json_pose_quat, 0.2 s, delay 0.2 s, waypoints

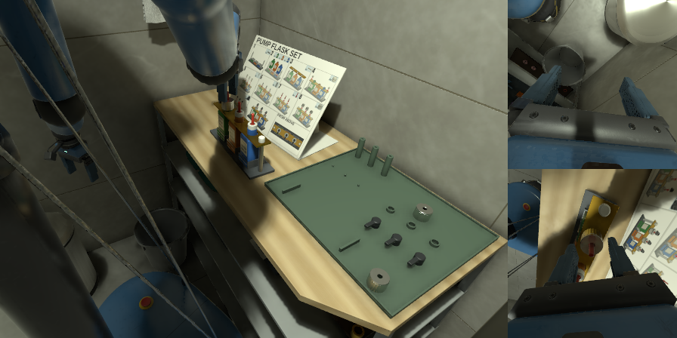R 527 170 884, 1 1 -100, 98 20 1, 49. L 144 510 607, 0 0 -100, -30 95 0, 94. Base. Camera -111 -480 1290, 61 51 -61, 66 -75 2
{"right": {"position": [0.527, 0.170, 0.884], "rotation": [0.002, -0.631, -0.776, -0.007], "gripper": 0.049}, "left": {"position": [0.144, 0.510, 0.607], "rotation": [0.000, 0.151, -0.989, 0.000], "gripper": 0.094}, "base": [0.000, 0.000, 0.000]}

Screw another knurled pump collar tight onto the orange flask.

{"right": {"position": [0.528, 0.160, 0.920], "rotation": [0.001, -0.630, -0.776, -0.005], "gripper": 0.053}, "left": {"rotation": [0.000, 0.145, -0.989, 0.002]}, "base": [0.000, 0.000, 0.001]}
